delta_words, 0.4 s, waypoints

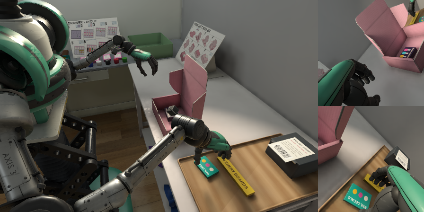R 148 496 394, 1 100 1, 88 -1 47, 69, tips 15 5 125, 21 89 126, 4 89 125, -13 89 121, -28 91 108. L -66 424 881, 27 96 -9, -91 29 30, 34, tips 15 -22 124, 21 -71 125, 4 -72 125, -12 -72 122, -28 -74 110. Base. Camera 1346, -2 59 81, 100 3 0

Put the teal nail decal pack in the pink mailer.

R left 1 down 52 away 3 ccw 1 close 3t500500500i500500499m501500500r500500500 L right 0 close 1t500500500i500500500m500500500r500499500l500499500 B500500500
